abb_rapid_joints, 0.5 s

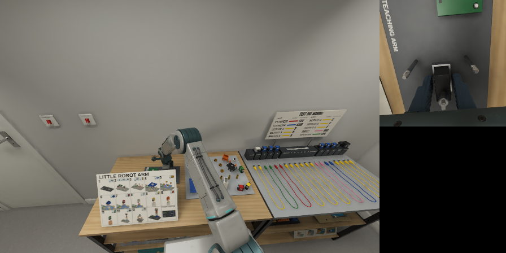R joints -15 63 12 81 -18 38 -49, 607 226 37, 0 0 -100, 100 -10 0, 29. Torso joints 589. Base. Camera 11 139 858, 81 -10 -57, -12 -99 0
MoveAbsJ [-14.8,63.5,12.1,81.0,-18.3,37.5,-49.5], vmax, fine, tool0;
g_MoveTo 28.9;
Set_torso [589.2];
Set_base [0.0,0.0,0.0];

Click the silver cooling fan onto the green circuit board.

MoveAbsJ [-14.5,61.2,12.4,82.1,-18.1,38.7,-49.4], vmax, fine, tool0;
g_MoveTo 28.0;
